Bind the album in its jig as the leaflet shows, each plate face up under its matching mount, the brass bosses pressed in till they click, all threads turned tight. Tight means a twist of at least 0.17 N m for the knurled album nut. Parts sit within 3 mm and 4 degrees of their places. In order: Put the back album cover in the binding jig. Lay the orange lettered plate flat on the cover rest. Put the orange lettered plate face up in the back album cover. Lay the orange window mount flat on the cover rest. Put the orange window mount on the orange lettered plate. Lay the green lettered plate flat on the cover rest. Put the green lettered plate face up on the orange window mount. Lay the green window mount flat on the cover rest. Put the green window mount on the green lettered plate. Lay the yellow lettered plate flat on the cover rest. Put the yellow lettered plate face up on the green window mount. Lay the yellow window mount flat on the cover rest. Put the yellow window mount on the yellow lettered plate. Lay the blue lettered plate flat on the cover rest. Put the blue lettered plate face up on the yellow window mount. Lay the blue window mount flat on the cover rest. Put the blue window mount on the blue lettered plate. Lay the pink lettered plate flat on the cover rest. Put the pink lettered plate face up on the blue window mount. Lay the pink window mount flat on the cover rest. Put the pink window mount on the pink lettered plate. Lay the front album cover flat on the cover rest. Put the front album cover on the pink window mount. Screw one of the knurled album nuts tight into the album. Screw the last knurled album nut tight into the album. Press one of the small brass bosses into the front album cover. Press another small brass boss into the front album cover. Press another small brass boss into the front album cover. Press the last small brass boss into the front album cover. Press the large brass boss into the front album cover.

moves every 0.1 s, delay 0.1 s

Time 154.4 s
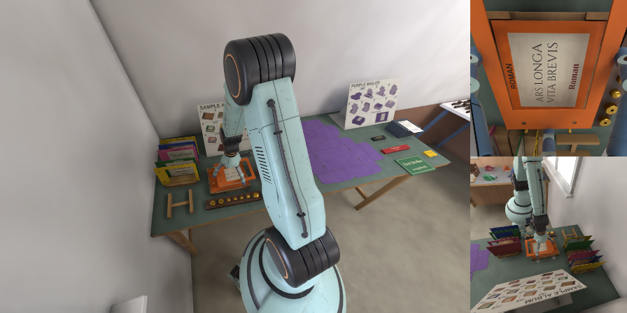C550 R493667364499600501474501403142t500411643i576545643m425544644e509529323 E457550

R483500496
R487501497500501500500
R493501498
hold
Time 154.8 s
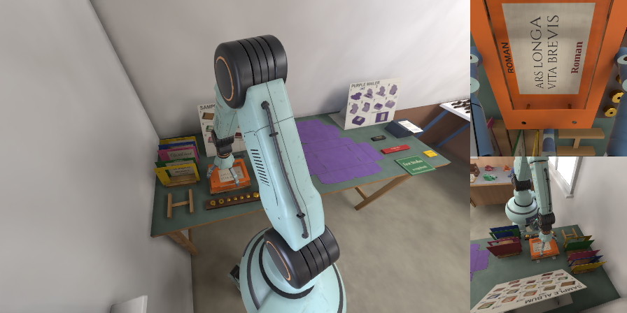C550 R487667363500600501473501404142t500411643i576545643m424544644e507530323 E457550

hold
hold
R500501500
R500504500
R501506500
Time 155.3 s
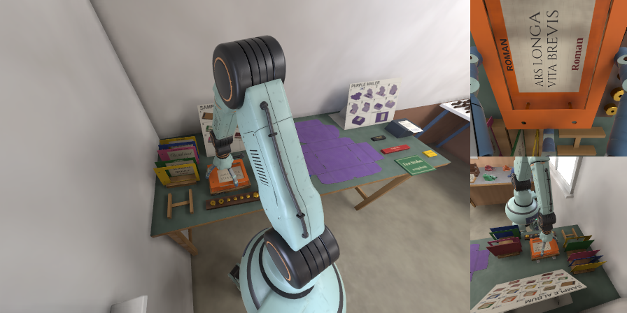C550 R487667363499600501473501404142t500411643i576545643m424544644e506530323 E457550

R501506500
R500505500
R500505500
R500505500
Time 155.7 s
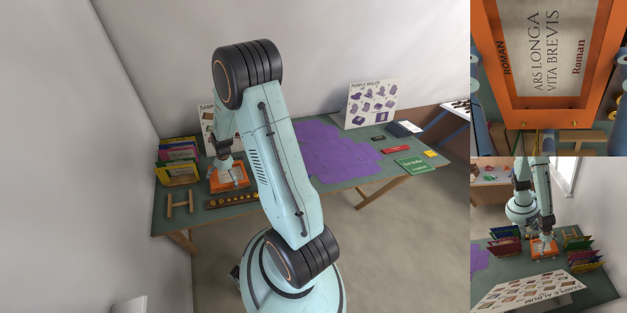C550 R487670363499600501473501404142t500411643i576545643m424544644e506532325 E457550

R500506500
R500506500
R500505500
R500505500
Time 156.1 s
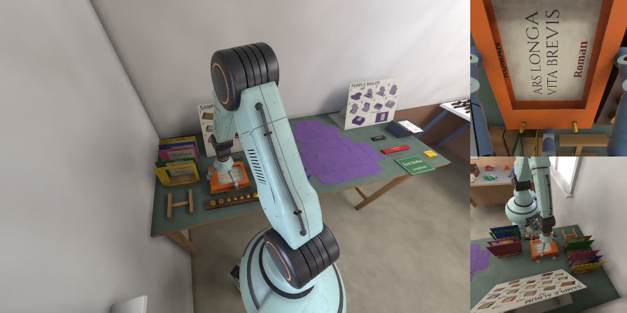C550 R487673363499600501473500404142t500411643i576545643m424544644e505534326 E457550

R500506500
R500504500
R500502500
hold
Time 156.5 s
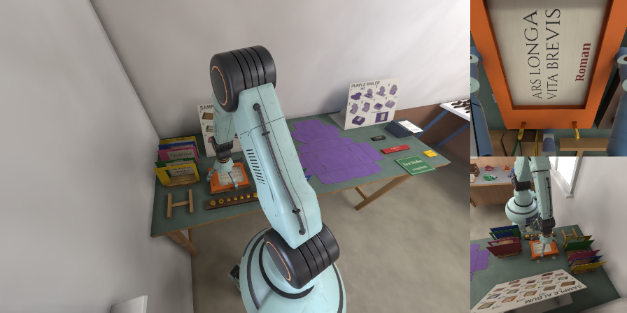C550 R487674363499600501473501404142t500411643i576545643m424544644e504535327 E457550

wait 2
Rt500503501i498497502m501499500
Rt500499500i500500501m500500501
Rt500498499i502501499m498501499
Rt500496497i503502497m496502497
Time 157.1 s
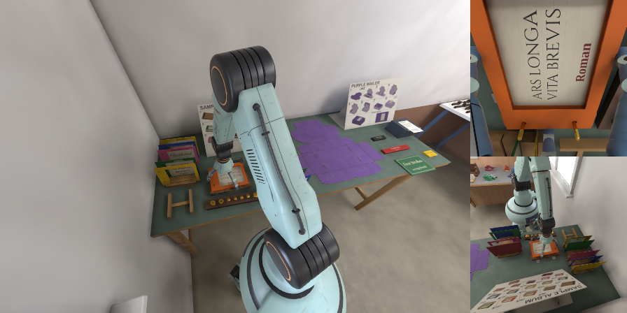C550 R487675363499600501473501404142t500410642i578546643m424544644e504535327 E457550

Rt500490492i509505492m491505492
hold
Rt500495496i505502496
hold
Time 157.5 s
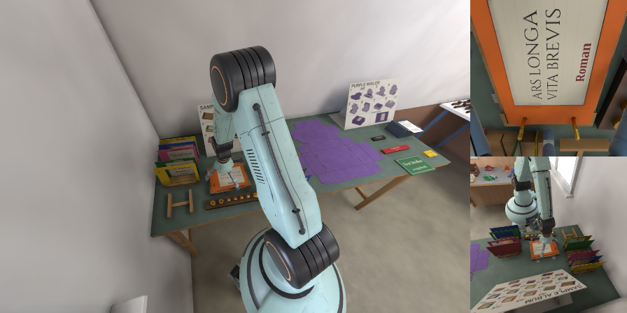C550 R487675363499600501473501404142t500401635i585550636m416548637e504535327 E457550

hold
hold
R500493500
R500480500
R501471500
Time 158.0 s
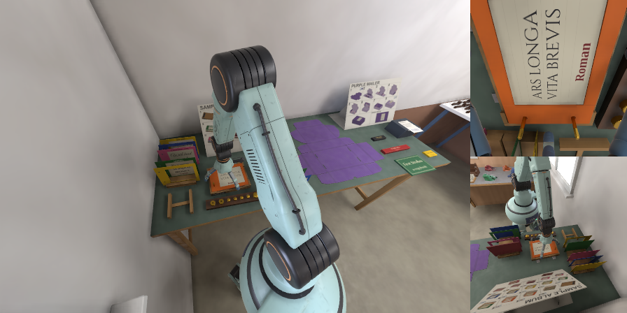C550 R487672363499600501473501404142t500401635i585549636m415549636e506532325 E457550

R501470500
R500480500
R499491500
R499498500
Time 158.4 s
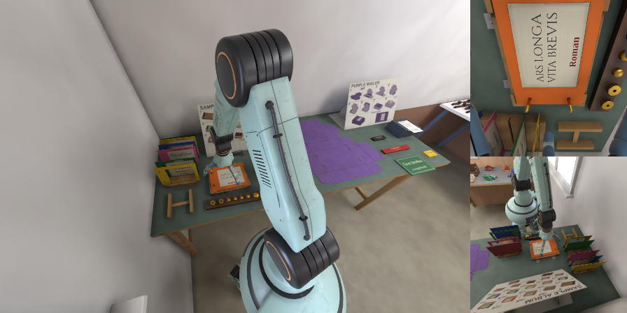C550 R487662363499600501473501404142t500401635i585549636m415549636e508527320 E457550

hold
hold
R499494500500508499500t500511508i490494508m510495508
R496486501500517499500
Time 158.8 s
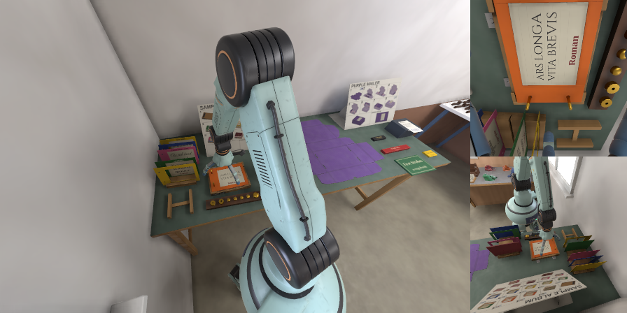C550 R487660363500600501468501405142t500403637i584548637m416548637e509526318 E457550

R494478501499525499500t500511508i490494508m510494508
R492472501499532498500t500510506i490494506m510494506
R491469501500537498500t500509504i490494504m510494504
R490468502500539498500t500508502i490494502m510494502
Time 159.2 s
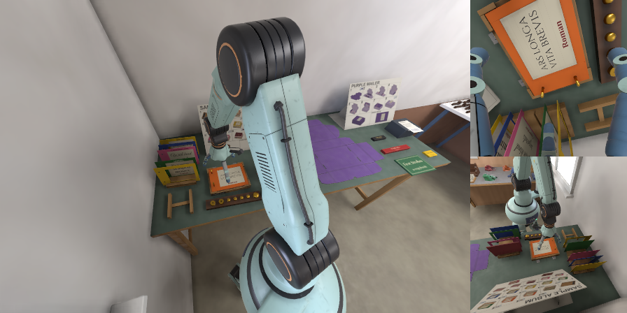C550 R483649363502600500429501430142t500418646i571541646m429541646e510522312 E457550

R489469502500539498500t500506500i489494500m511493500
R486472502500538497500t500505500i490495500m510494500
R482476502500539497500t500505500i490495500m510494500
R478481503501539497500t500510500i490494500m511494500
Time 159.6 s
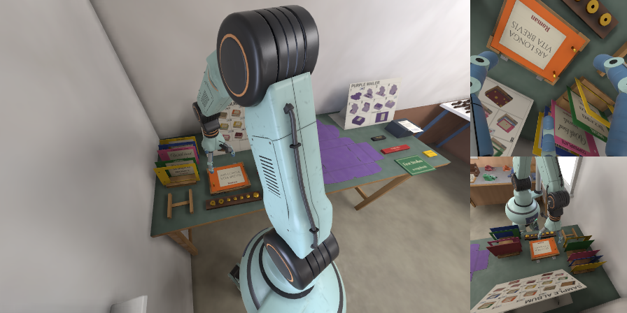C550 R477636364505600498402505482122t500425647i558534647m442533647e510520308 E457550

R472485504501539497500t500510500i490494500m511494500
R469490504501539498500t500509500i490494500m510494500
R464495505502539498500t500508500i490494500m511494500
R459500505502539497500t500508500i490494500m511494500
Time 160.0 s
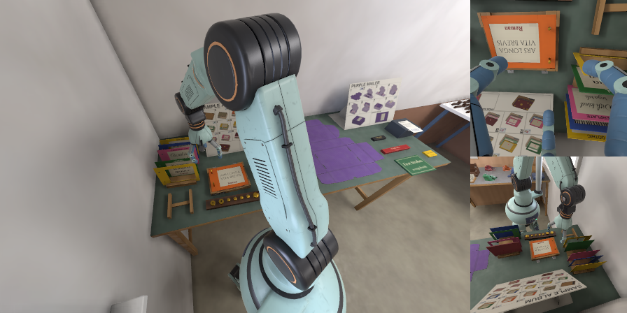C550 R466631365507600497406508534099t500436647i547527647m453527647e507522309 E457550

R455503505503539497500t500509500i490494500m510494500
R453504506503539497500t500510500i490494500m510494500
R452503506503538497500t500510500i490494500m510494500
R453502506503536497500t500509500i489494500m510494500
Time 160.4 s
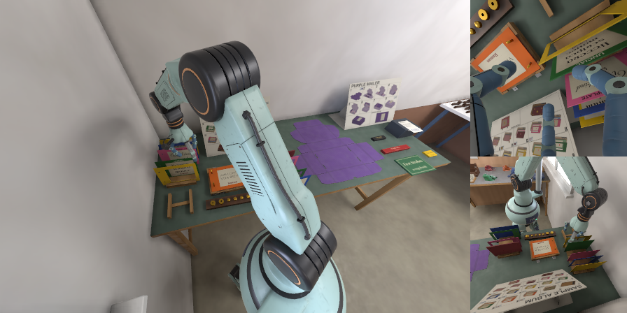C550 R443632367511599495449510585069t500449647i534519647m467519647e492533316 E457550

R457501505503529498500t500511500i489494500m510494500
R464502504503521499500t500512500i489494500m510494500
R479508502502512499500t500512500i495497500m505498500
R492514501t500513500i495497500m505497500
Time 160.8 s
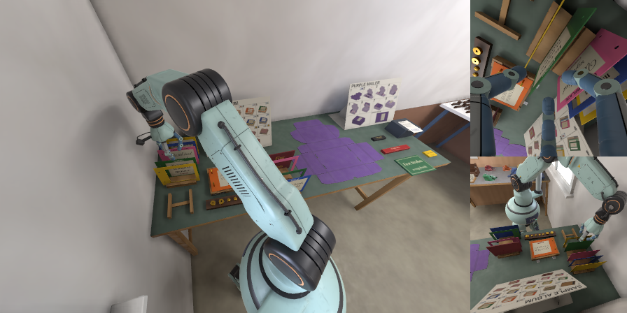C550 R428634369513599494480508598042t500463647i522513647m478513647e482544319 E457550

R498511501500501501500t500513500
Rt500504498i494497498m505497498
R501500500t500514494i481489490m519489490
Rt500505499i494497498m505497498
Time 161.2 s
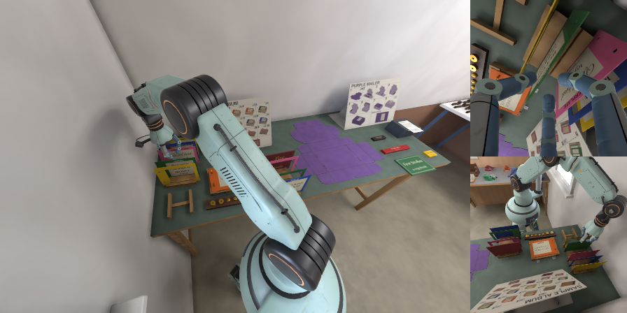C550 R427636369512599494481508598023t500475645i514509644m485508644e481545319 E457550

Rt500514496i487492493m513492493
R500503500t500497503i511506505m490506505
R500510499500499500500
R501515499
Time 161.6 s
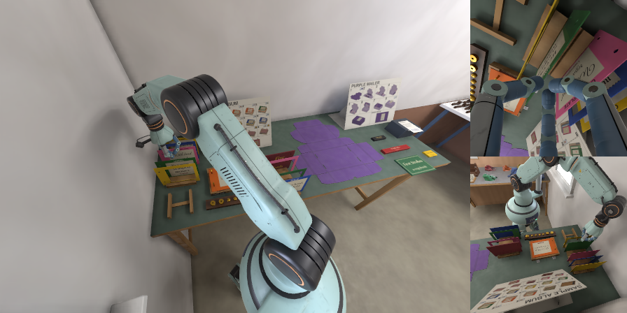C550 R427637369512599494481508598013t500482645i511506643m489506643e481545320 E457550

R501516499499500500500i505503502
R500516499
R500514499
R500509499
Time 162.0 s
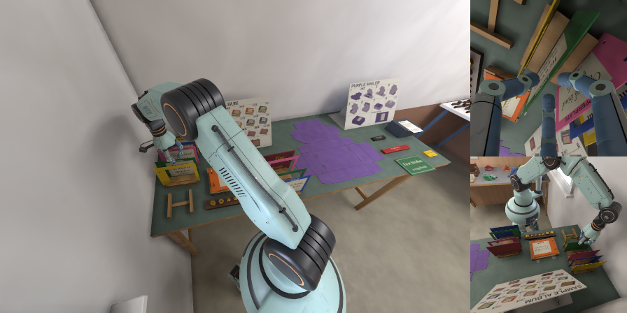C550 R427645368512599493481509598028t500478646i519511647m481511646e480547321 E457550

R500504500
hold
hold
Rt500505500i496498500m504498500
hold
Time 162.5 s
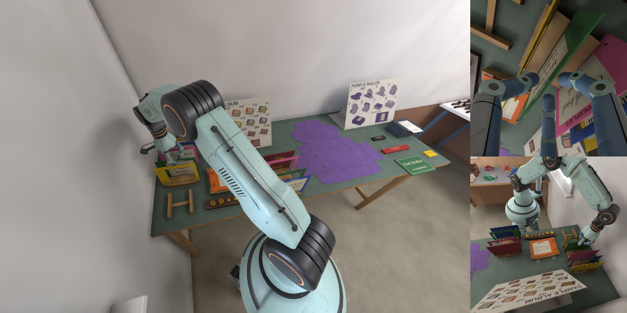C550 R427646368512599493481509598027t500479647i519511647m482511646e480548321 E457550

Rt500505500i495497500m504498500
Rt500505500i495497500m504498500
Rt500505500i495497500m504498500
Rt500505500i495497500m504497500
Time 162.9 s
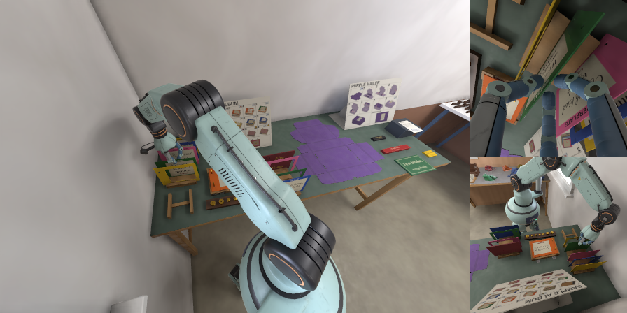C550 R427646368512599493481509598015t500485647i514508647m486508646e480548321 E457550

Rt500505500i495497500m504497500
Rt500505500i495497500m504497500
Rt500505500i495497500m504498500
Rt500499500i494497499m505497500
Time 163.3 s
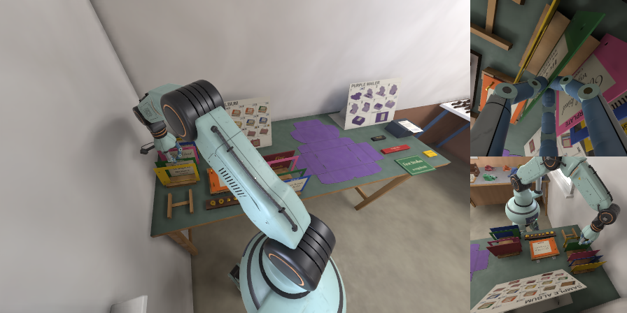C550 R427646368512599493481509598004t500490647i508505648m491505647e480548321 E457550

Rt500504498i496497497m503498498
Rt500509495i491493493m508494494
Rt500515492i486491489m514492489
Ri486490490m515491490
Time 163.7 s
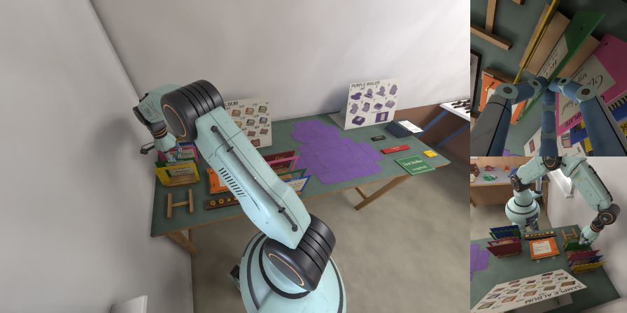C550 R428646368512599493481509598000t500491646i505504646m494504645e480548321 E457550

R500498500t500514492
R500488500
R500475501
R500461501
R500451501
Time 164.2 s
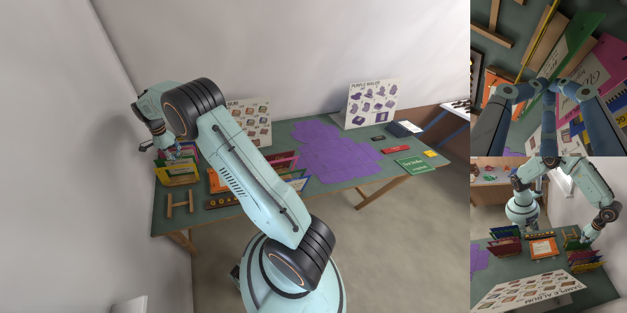C550 R428639368512599494481509598000t500491646i505504646m494504645e482544319 E457550

R499444502
R500443501500498500500
R502446497501492501500
R505452491503483503500
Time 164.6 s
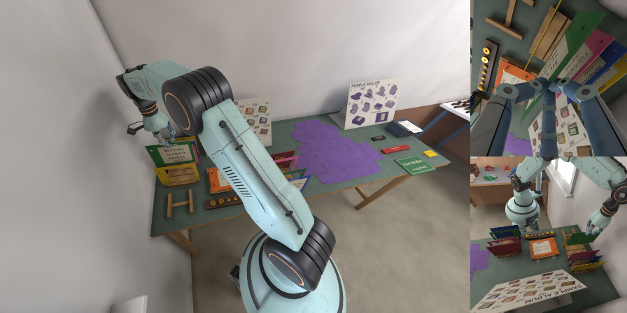C550 R428614369511599494478508597000t500491646i505504646m494504645e486538315 E457550

R508472481506471504500
R512492473509460505500
R513501471511455504500i487489491
R513501471512455502500
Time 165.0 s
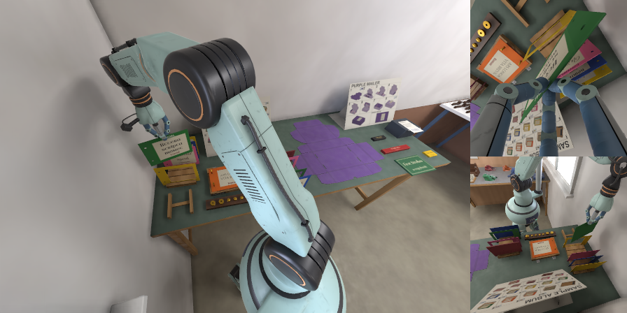C550 R432605360503600509434495575000t500491646i505504646m494504645e498522301 E457550

R513502471513455499500
R513502470515455497500t500513493i485491489
R513502471516457495500
R513502470517457493500
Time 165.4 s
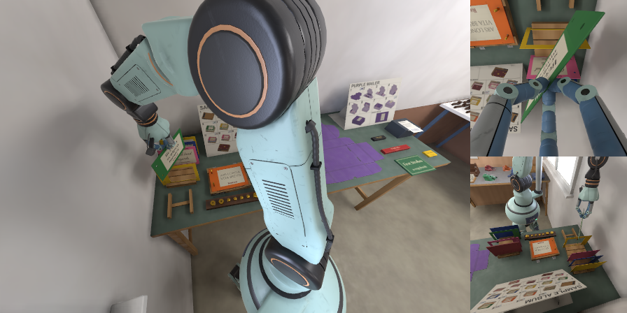C550 R437606350493596527404487523000t500491646i505504646m494504645e509514290 E457550

R512501468518459491500
R511499464520460489500
R506495455521464488500
R501493449522469487500
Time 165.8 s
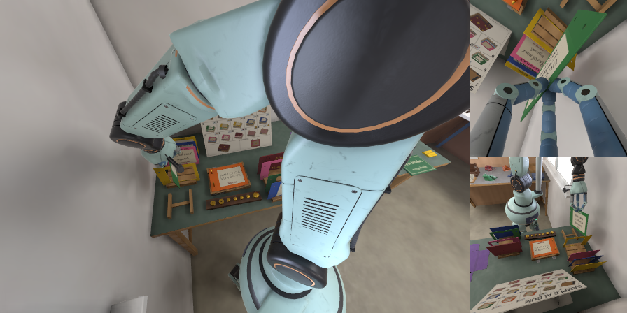C550 R442606333480585548413507452000t500491646i505504646m494504645e527508278 E457550

R495505452523471484500
R490523463523472481500
R488542480522471478500
R491555495521472476500
